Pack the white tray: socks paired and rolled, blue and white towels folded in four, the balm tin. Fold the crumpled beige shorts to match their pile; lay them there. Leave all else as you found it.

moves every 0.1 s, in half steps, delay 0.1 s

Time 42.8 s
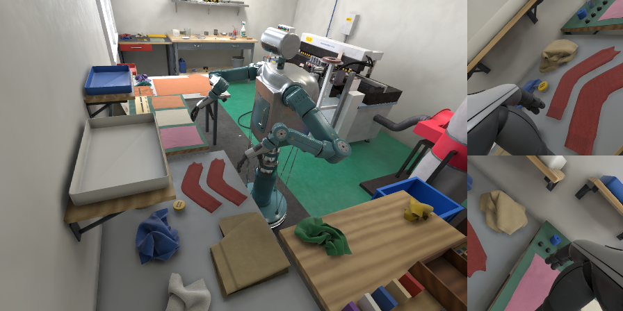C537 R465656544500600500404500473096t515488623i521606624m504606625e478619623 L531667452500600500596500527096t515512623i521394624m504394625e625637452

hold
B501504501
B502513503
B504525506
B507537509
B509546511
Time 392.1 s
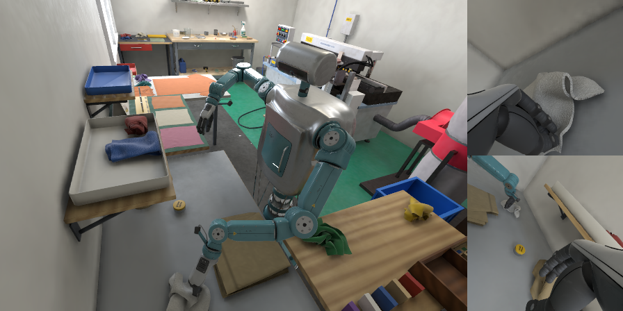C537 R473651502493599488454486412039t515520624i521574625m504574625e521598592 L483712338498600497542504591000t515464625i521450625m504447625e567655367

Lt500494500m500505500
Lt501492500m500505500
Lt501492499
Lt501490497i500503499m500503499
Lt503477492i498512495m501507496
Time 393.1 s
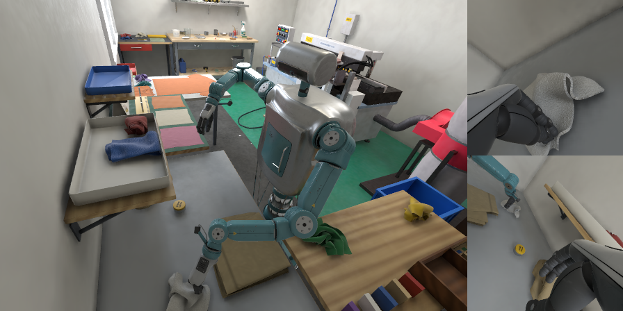C537 R473651502493599488454486412039t515520624i521574625m504574625e521598592 L483712338498600497542503591000t512452624i521455623m503453625e567655367

Li497518490
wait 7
L502478496498502501500
L503450493498504501500
L503434493497506502500
L503432493496506501500
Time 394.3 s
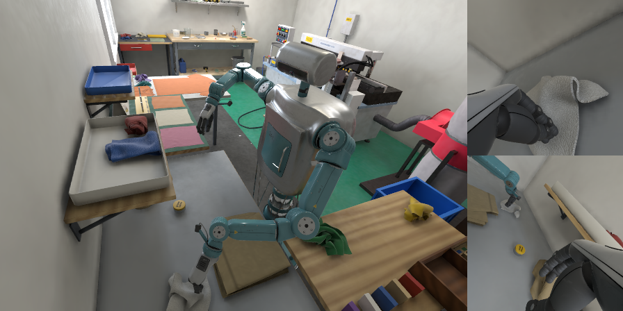C537 R473651502493599488454486412039t515520624i521574625m504574625e521598592 L483705337498600496543505590000t512452623i521455624m503453625e569654364

L502430496497506499500
L501428494498506501500t503504501i500496501m501497500e506478472
L502428496497510502500t503505501i500495502e510476472
L505426497495512503500e511478473
L506424498495512503500t503498499i499503499m501501499e511478476
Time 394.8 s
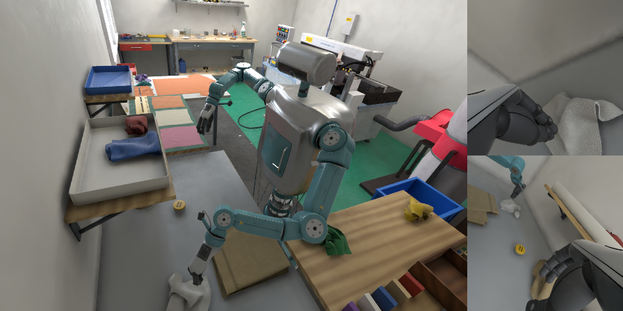C537 R473651502493599488454486412039t515520624i521574625m504574625e521598592 L484686335496600492550509586000t513454624i522450625m503450626e572649357

L508424497497512502500t502496498i499504498
L506422498497512502500t502497498i500503499m500501499
L509426499495512503500t502499499i500501500m500500499
L507454500t501502500i501499500m500499500
Lm500499501
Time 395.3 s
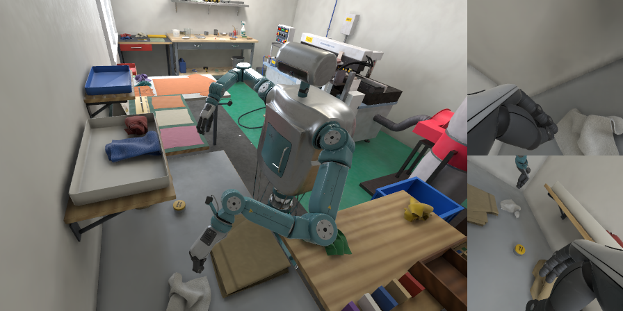C537 R473651502493599488454486412039t515520624i521574625m504574625e521598592 L486666335491599489558514580000t513454623i522451625m503450625e574644352

Lt501503500i501498501m499499501
L497500499
Lt500501499
L500500500t501500500
L500508500t501500500i501498501
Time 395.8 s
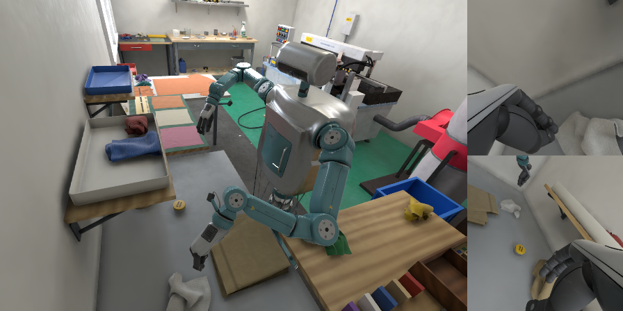C537 R473651502493599488454486412039t515520624i521574625m504574625e521598592 L485665335492599489559514580000t512456622i523451625m502449626e574643352

L498534504502500499500t501507501i501492502m500494501
L496560505502502499500t500519501i502482502m499482502
L494572506502502499500t500525501i500477501m500478500
L494570506503502498500t501519500i499482500m501484499
L494566506t501510500i498490498m502492498
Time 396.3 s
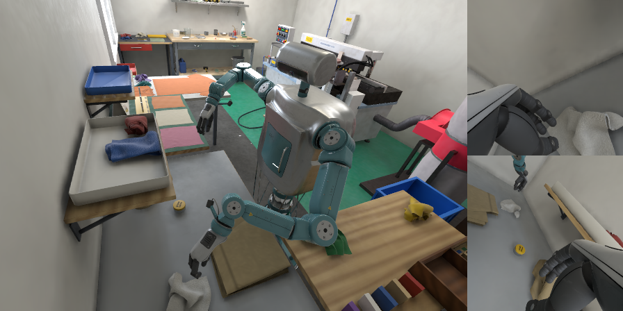C537 R473651502493599488454486412039t515520624i521574625m504574625e521598592 L485678336493599490559512580031t513476624i524431627m502430627e575648355

L496562505502502499500e502512511
L496558505503502498500t501501501i499499499e501510509
L497554502t501499501
L496552505502500499500i499500500
L498548504503502498500i499501500
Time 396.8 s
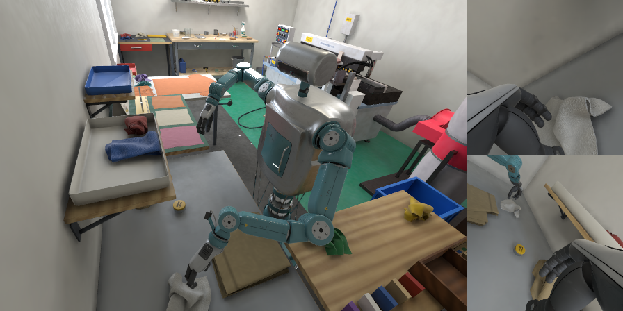C537 R473651502493599488454486412039t515520624i521574625m504574625e521598592 L484694337494600493561509579042t514482624i522425626m504425625e575652359

L497542502t501499500
L498538501502502499500
L498534501502500499500
L498530501503500498500
L500526500
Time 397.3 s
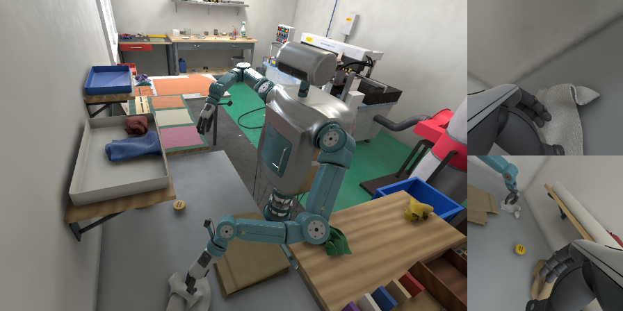C537 R473651502493599488454486412039t515520624i521574625m504574625e521598592 L483704338496600495562506579040t515481624i521426626m504425625e574654361

L500524500
L500522500
L500520500
L500518500
L500516500
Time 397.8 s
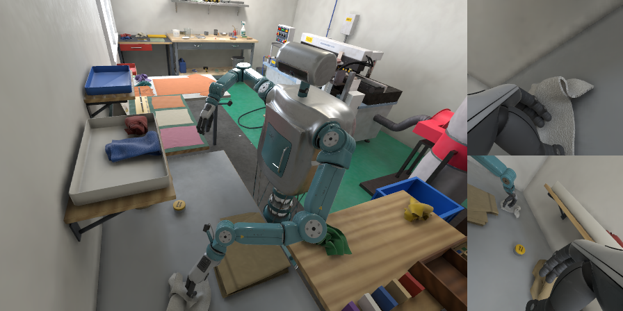C537 R473651502493599488454486412039t515520624i521574625m504574625e521598592 L483710338497600496562505579040t515481624i521426626m504425625e573655363

L500512500
L500510500
hold
hold
Lt501497500i500504500m500504500
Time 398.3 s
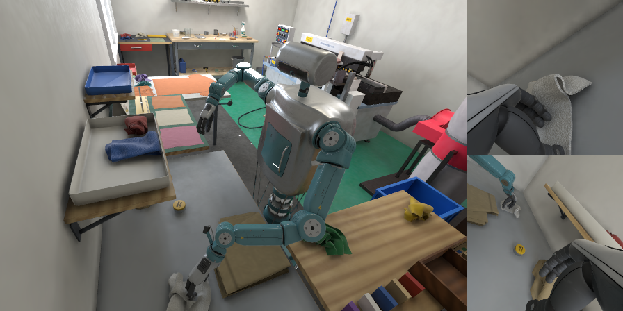C537 R473651502493599488454486412039t515520624i521574625m504574625e521598592 L483712338497600496562505579040t515481624i521426626m504425625e572655364

Lt501495500i500506500m500505500
Li500506500m500505500
Li500506500m500505500
Lt500496500i500506500m500505500
Lt500495500i500507500m500505500
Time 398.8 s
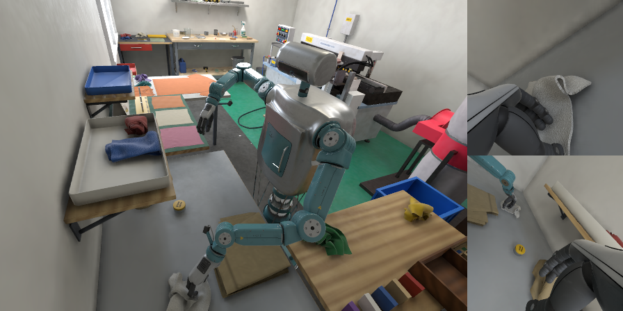C537 R473651502493599488454486412039t515520624i521574625m504574625e521598592 L483712338497600496562505579030t515478624i521434626m504433625e572655364

Li500507500m500505500
Lt501495500i500507500m500505500
Lt501494500i500507499m500505500
Lt501494500i500508499m500505500
Lt501494500i500507500m500505500
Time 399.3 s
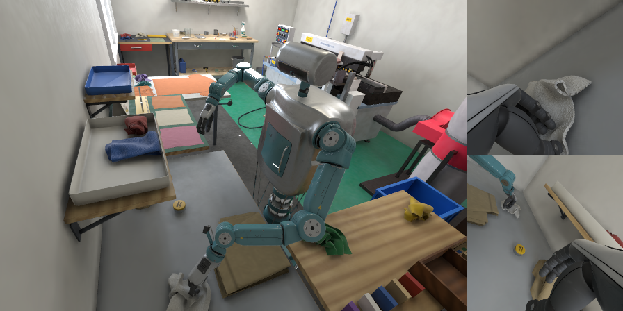C537 R473651502493599488454486412039t515520624i521574625m504574625e521598592 L483712338497600496562505579015t515473625i521445626m504440625e572655364

Lt500494500i500505500m500505500
Lt500494500i500507499m500506500
Lt500493500m500506500
Lt501493500m500506500
Lt501497499m500506499
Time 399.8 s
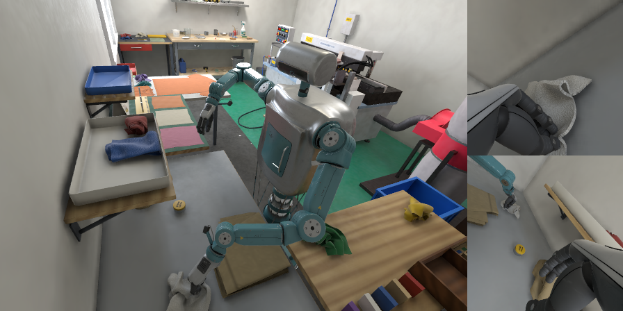C537 R473651502493599488454486412039t515520624i521574625m504574625e521598592 L483712338496600496562505579003t514468625i522451625m504448626e572655364

Lt501494498i499501500m500501499
Lt502481494i498509496m501504497
Lt504470488i497517492m501508495
Lt505464484i497521489m501510495
hold
Li497519490
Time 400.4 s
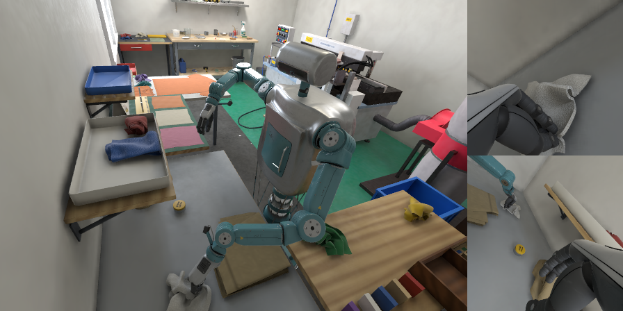C537 R473651502493599488454486412039t515520624i521574625m504574625e521598592 L483712338496600496562505579000t513455622i521455624m504453624e572656364

Lt506478489
Lt506478488m500508496
hold
hold
Lt507478489i498517491
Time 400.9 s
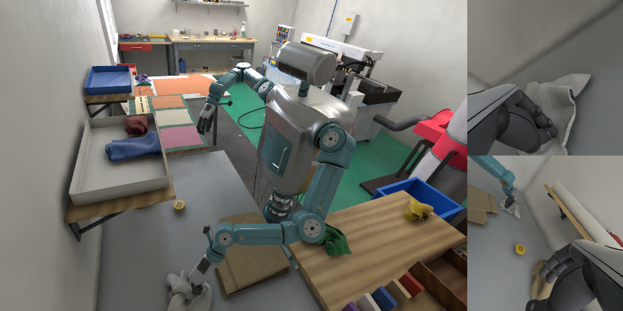C537 R473651502493599488454486412039t515520624i521574625m504574625e521598592 L483712338496600496562505579000t512453621i521456623m502453624e572656364

hold
Lt507477488m503509495
hold
Lm503509496
hold
Li498517490
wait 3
L503504501
L503496501
L503486501
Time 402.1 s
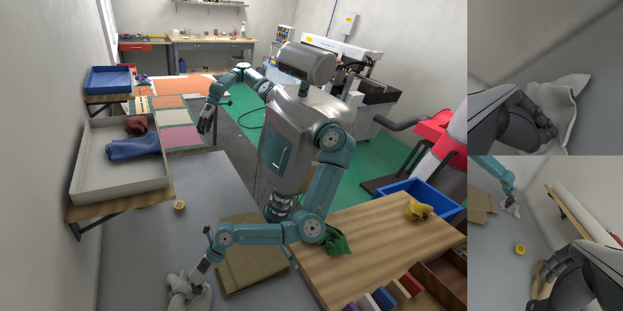C537 R473651502493599488454486412039t515520624i521574625m504574625e521598592 L483712338496600496562505579000t512453621i520457623m502453624e573656364

L502476499
L500468500
L500470500
L500476500
L500486500t506481491i499511494m502505496
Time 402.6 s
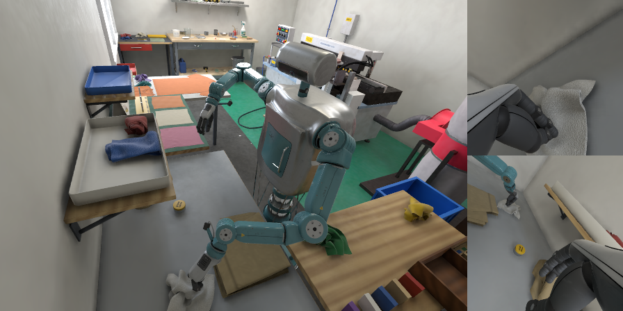C537 R473651502493599488454486412039t515520624i521574625m504574625e521598592 L483706338497600496562505579000t512453621i520457623m502453624e574654362

Li499510494
Lt506479489i499512493m502506496
Lt505484492i500510495m502505497
Lt504489494i501507497m501504498
L506500506500490500500t503498497i503499500m500497500e498500501
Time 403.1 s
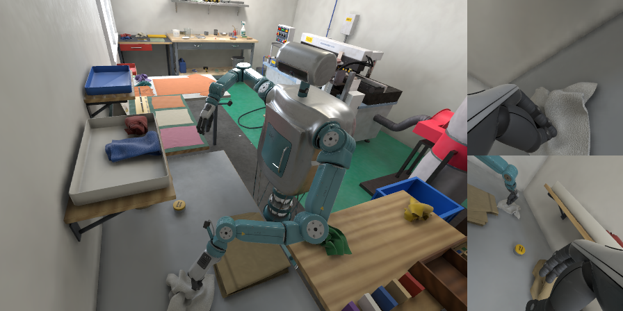C537 R473651502493599488454486412039t515520624i521574625m504574625e521598592 L483704338497600496562505579000t511452621i520455623m503450625e574654362

L511500509500478500500t501518502i504481504m498483503e497504507
L513500513498474501500t499529503i502472504m499475502
L513502516498474501500t500530503i502474503m500479501
L513502513499472498500i501484500m501487499
L512500511499472498500t501507500i498492499
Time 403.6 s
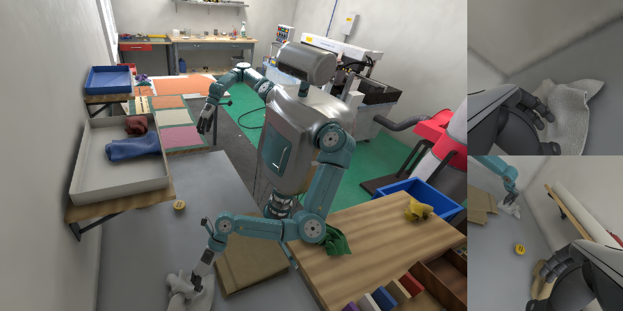C537 R473651502493599488454486412039t515520624i521574625m504574625e521598592 L486705341497600495542506590040t512481623i525427627m502426626e572656365

L508500509500474500500t501502501i497497499m501498500
L508502509500474500500t501500501m501500500
L510502508500474500500t501499501
L508502509500474500500
L507502507499472498500
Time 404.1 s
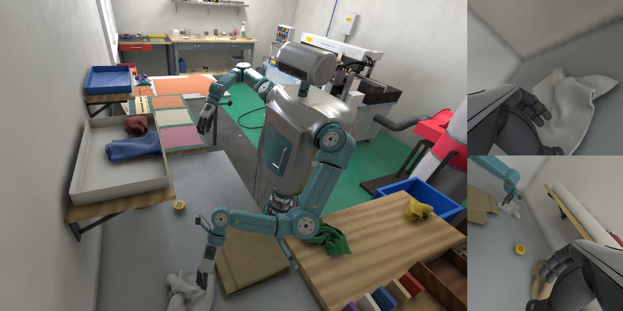C537 R473651502493599488454486412039t515520624i521574625m504574625e521598592 L489705343498600494519506598044t514482624i522424626m503423626e568658370

L503502505499472498500t501499500i499501499m501501499
L502504503500474500500
L501504502500476500500
L501504502500484500500t501500500
L500506500
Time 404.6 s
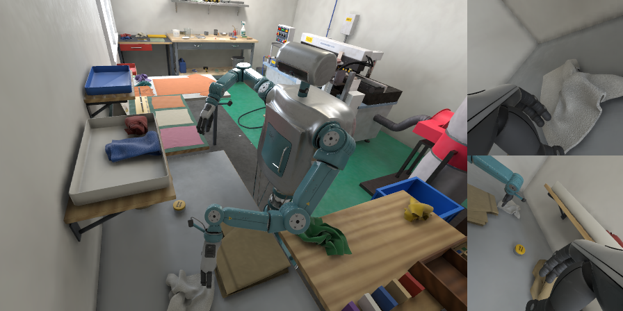C537 R473651502493599488454486412039t515520624i521574625m504574625e521598592 L489706344500600494497506600042t515482624i521425625m504425625e563658374

L502512499
L500516500
L500520500
L500522500
L500522500
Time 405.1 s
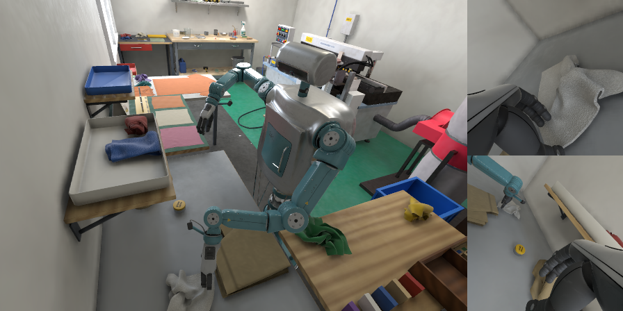C537 R473651502493599488454486412039t515520624i521574625m504574625e521598592 L490710344500600494497506600042t515482624i521425625m504425625e562659376

L500520500
L500514500
hold
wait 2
L501504497499500498500t501496500i500504500m500504500
L501504494497500499500
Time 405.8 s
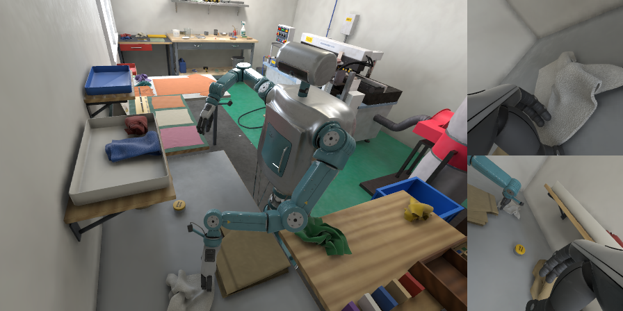C537 R473651502493599488454486412039t515520624i521574625m504574625e521598592 L490712344500600494497506600042t515482624i521425625m504425625e562659376

L501506494i500504500m500504500
L501506494497500499500t500496500i500504500m500504500
L502506492i500504500m500504500
L502506492496500498500i500504500m500504500
L503506491494500499500t501495500i500504500m500504500
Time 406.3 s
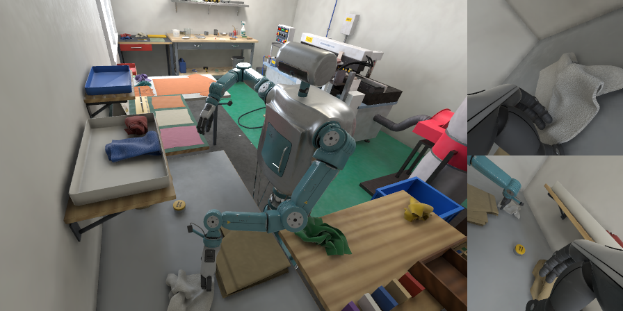C537 R473651502493599488454486412039t515520624i521574625m504574625e521598592 L489712343500600492497508600033t515480624i521432625m504431625e562659376

L502506492494500499500i500504500m500504500
L502506492494500499500t500495500i500504500m500504500
L502508492493500500500t500495500i500504500m500504500
L503508493492500498500t500494500i500504500m500504500e499498496
L504508492492500498500t501494500i500504500m500504500
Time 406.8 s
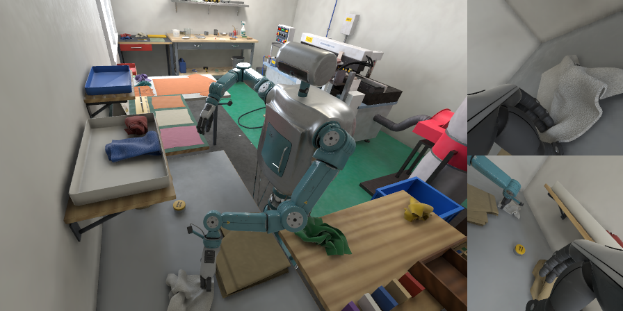C537 R473651502493599488454486412039t515520624i521574625m504574625e521598592 L489712341499599488497512599025t514477625i521438625m504437625e562659376

L503510491492498498500t501493500i500504500m500504500
L503510493492498498500t500493500i500505500m500504500
Lt500493500i500505500m500504500
L504510495t500493499i500505500m500505500
R499500498 Lt500493499i500505500m500505500
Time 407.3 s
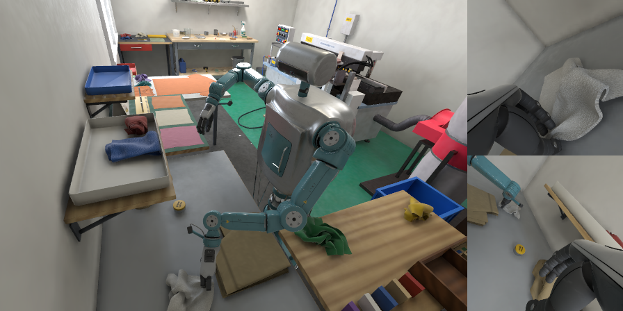C537 R473651502493599488454486412039t515520624i521574625m504574625e521598592 L489712340500599483497517598012t515471625i521445626m504443625e561658376

Lt501493500i500506500m500505500
Li500507499m500505500
Lt501498499i500507498m500506499
Lt500496499i499504499m500504499
Lt501482495i498510496m500505497
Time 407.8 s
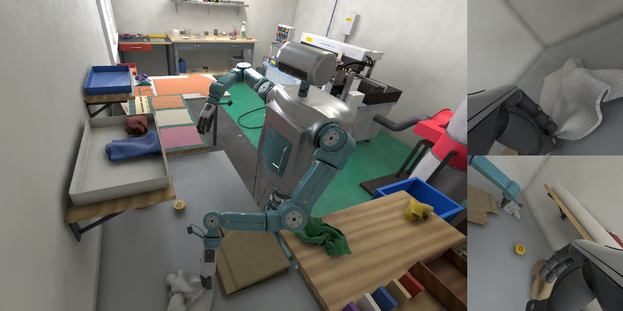C537 R473651502493599488454486412039t515520624i521574625m504574625e521598592 L489712340500598482497518598005t515470625i522450626m504449626e561658376

Lt503469489i498517492m501508495
L502500499500502500500t505462483i497523488m501511493
L499488498i498522489
L497478495500502500500m500510494
L494470494500504500500i497521489
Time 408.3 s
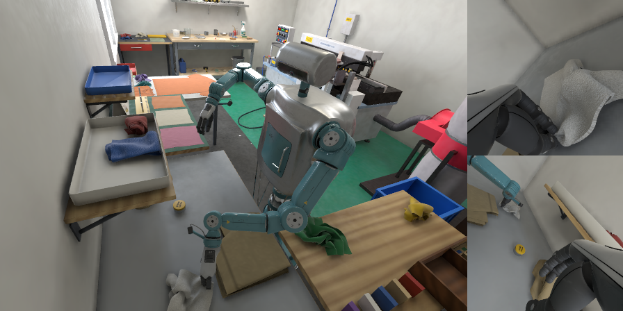C537 R473651502493599488454486412039t515520624i521574625m504574625e521598592 L489711340500598482498518598000t513465624i521452625m505450625e562659375

L494464494502506499500t506465484m500511494
L494458494502508499500i497521489
L494454492503510498500
L493450490504512499500
L492446491504512499500
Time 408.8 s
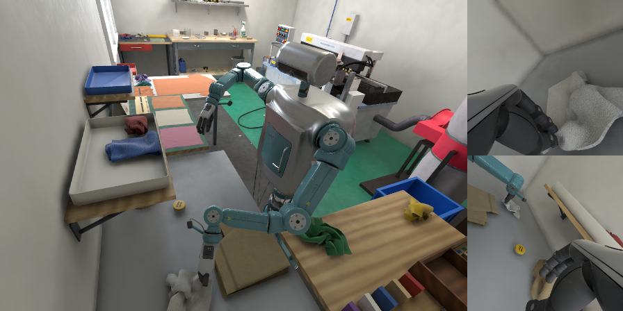C537 R473651502493599488454486412039t515520624i521574625m504574625e521598592 L488699338499599484505516599000t513464624i521452625m507450625e563656370

L492446491503510501500
L494466494
L499488498500502500500
hold
hold
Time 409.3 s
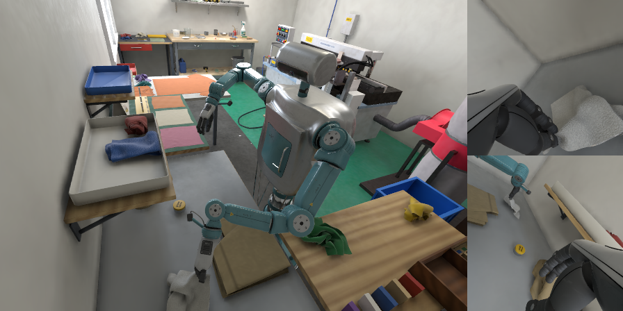C537 R473651502493599488454486412039t515520624i521574625m504574625e521598592 L486690337498599486511514598000t513464624i521452625m507450625e563654368

hold
hold
L494468494500506500500
L487436492500512500500e495474477
L485422491500516500500e492468474
L487424492502516499500e492470477
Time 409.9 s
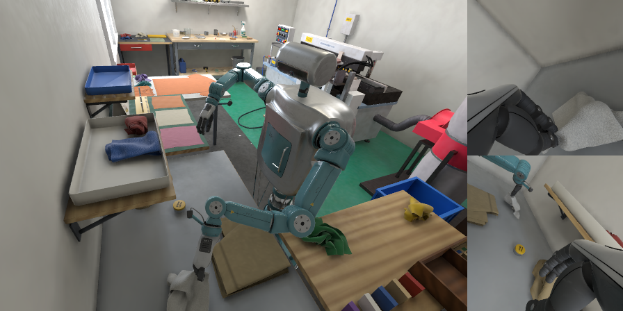C537 R473651502493599488454486412039t515520624i521574625m504574625e521598592 L485682335497599486516514598000t514464624i521452625m507450625e563650364

L489426495502514499500e493472478
L492426496500514500500
L495426496500516500500
L496426498500516500500
L496426498500514500500
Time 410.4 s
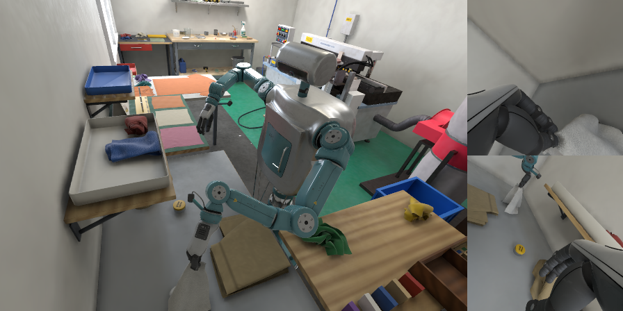C537 R473651502493599488454486412039t515520624i521574625m504574625e521598592 L482662334496599487530514594000t514464624i521451625m507450625e561642359

L497426499500516500500
L502424503498518501500
L506422506498518501500
L507418510498520501500
L508416516497522502500
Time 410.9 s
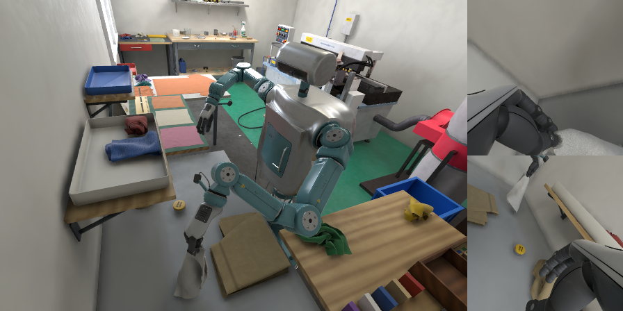C537 R473651502493599488454486412039t515520624i521574625m504574625e521598592 L483641335493599486545515588000t514464625i521451625m507450625e559635355

L512416521497522502500e498464482
L514418524497520502500e495462484
L515424526498520501500e493466490
L514434529498520501500
L515446531497520502500
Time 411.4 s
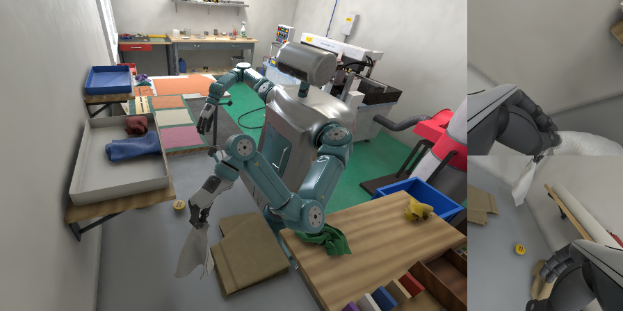C537 R473651502493599488454486412039t515520624i521574625m504574625e521598592 L486620341488598485560519577000t514464625i521451625m507450625e558626352

L515460533497520502500
L513472537498522501500e505484489
L510480544500524500500e510480486
L508484552502524499500e512476485
L509486561502524499500e510470486
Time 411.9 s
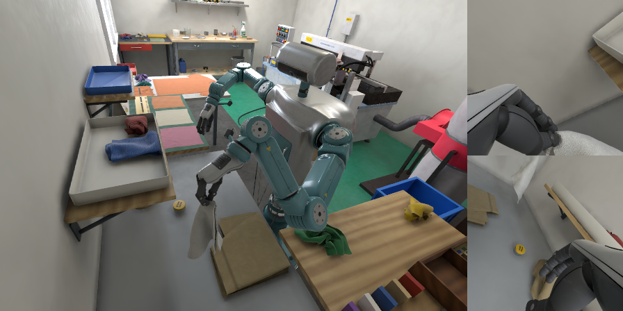C537 R473651502493599488454486412039t515520624i521574625m504574625e521598592 L489611352484598486574521563000t515464625i521451625m507451625e559621349

L509486568501524502500e508468487
L506488575501524502500e503468491
L506490578502524499500t504466484e497464495
L505490580502524499500e493462497
L502492580502524499500e492464498
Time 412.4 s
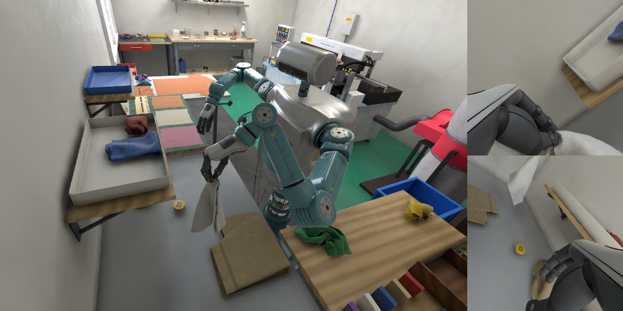C537 R473651502493599488454486412039t515520624i521574625m504574625e521598592 L491608371481598490586521546000t515464625i521451625m507451625e559612347

L501494578502524499500e489462502
L499496575503524501500e492462503
L500496572501522502500e492462503
L498498566500520500500e487464509
L496500563502518499500e480478513
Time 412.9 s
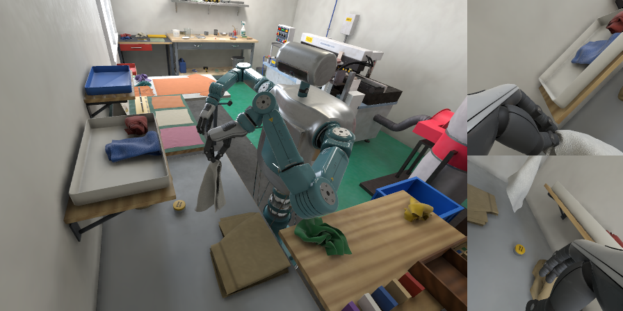C537 R473651502493599488454486412039t515520624i521574625m504574625e521598592 L491607391480598494594521527000t515464625i521451625m507451625e556602348

L496500560502514499500e478476517
L496502560502514499500e478478517
L495502558502514499500e476484518
L495502558501514497500
L494502557501514497500
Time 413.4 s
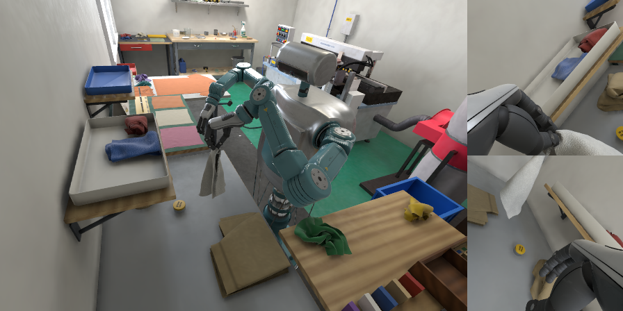C537 R473651502493599488454486412039t515520624i521574625m504574625e521598592 L490607407480598497597520514000t515464625i521451625m507451625e549597353

L494504557500514500500
L496506555500514500500
L496506555502516499500
L493506555502516499500
L490508554500514500500
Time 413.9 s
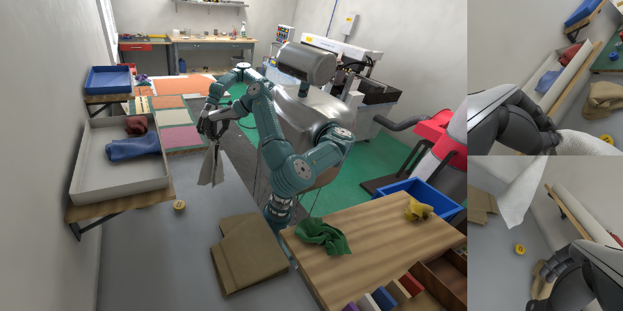C537 R473651502493599488454486412039t515520624i521574625m504574625e521598592 L489608421481598499598519502000t516464625i521451625m507451625e543597359

L491508552500514500500
L491510552500514500500
L490512550502514499500
L489512545502514499500
L493508529
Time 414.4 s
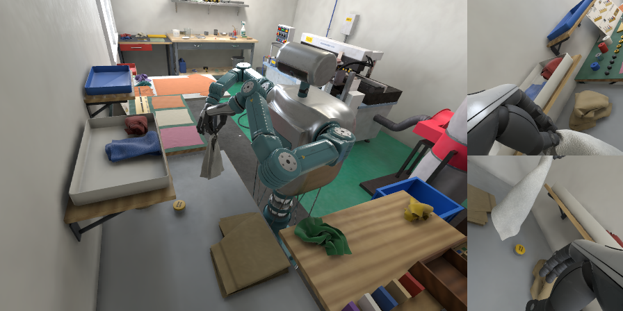C537 R473651502493599488454486412039t515520624i521574625m504574625e521598592 L486611437482598502598518489000t516464625i521451625m507452624e535598368

hold
hold
hold
hold
hold
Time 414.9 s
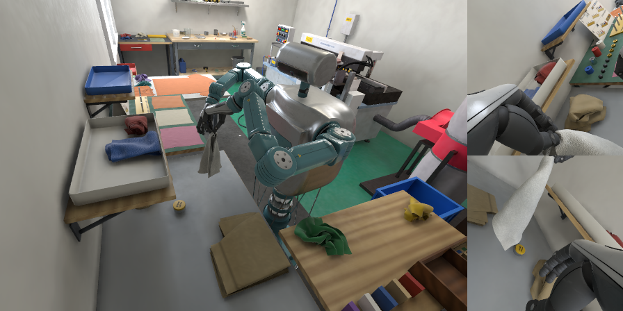C537 R473651502493599488454486412039t515520624i521574625m504574625e521598592 L485612439482598503597518487000t516464625i521451625m507452624e535599369

hold
hold
hold
hold
hold
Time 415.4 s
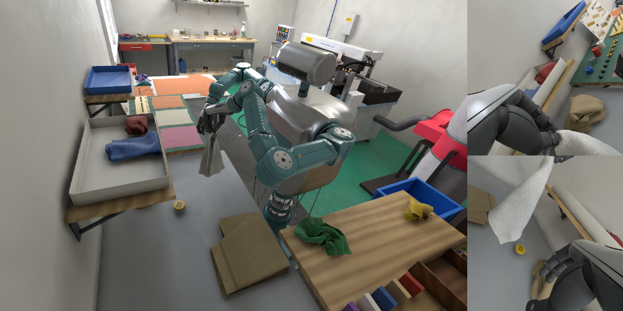C537 R473651502493599488454486412039t515520624i521574625m504574625e521598592 L485612439482598503597518487000t516464625i521451625m507452624e535599369

hold
hold
hold
hold
hold
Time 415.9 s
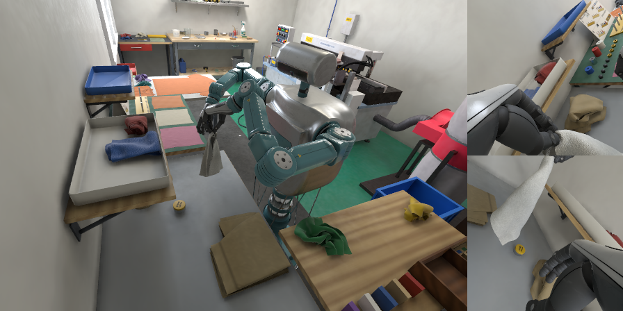C537 R473651502493599488454486412039t515520624i521574625m504574625e521598592 L485612439482598503597518487000t516464625i521451625m507452624e535599369

hold
hold
hold
hold
hold
